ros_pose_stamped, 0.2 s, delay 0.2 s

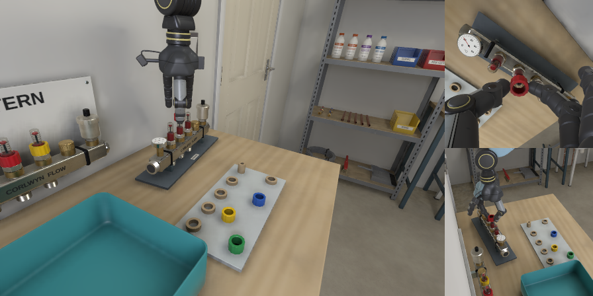R 848 -69 157, 0 -1 -100, 74 -67 1, 25, tips 0 -25 175, 30 98 176, 0 24 177, -30 94 177. Camera 383 385 378, 50 -74 -45, -80 -59 7
pose: {position: {x: 0.8480, y: -0.0688, z: 0.1567}, orientation: {x: 0.915, y: 0.404, z: -0.001, w: 0.003}}
gripper: {position: 0.0251}
thumb: {thumb_x: 0.0000, thumb_y: -0.0249, thumb_z: 0.1754}
index: {index_x: 0.0303, index_y: 0.0980, index_z: 0.1755}
middle: {middle_x: 0.0000, middle_y: 0.0235, middle_z: 0.1775}
ring: {ring_x: -0.0303, ring_y: 0.0944, ring_z: 0.1767}

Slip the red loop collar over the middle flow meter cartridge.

pose: {position: {x: 0.8482, y: -0.0686, z: 0.1208}, orientation: {x: 0.915, y: 0.404, z: 0.000, w: 0.004}}
gripper: {position: 0.0107}
thumb: {thumb_x: 0.0000, thumb_y: -0.0143, thumb_z: 0.1716}
index: {index_x: 0.0303, index_y: 0.0979, index_z: 0.1756}
middle: {middle_x: 0.0000, middle_y: 0.0070, middle_z: 0.1722}
ring: {ring_x: -0.0303, ring_y: 0.0942, ring_z: 0.1768}
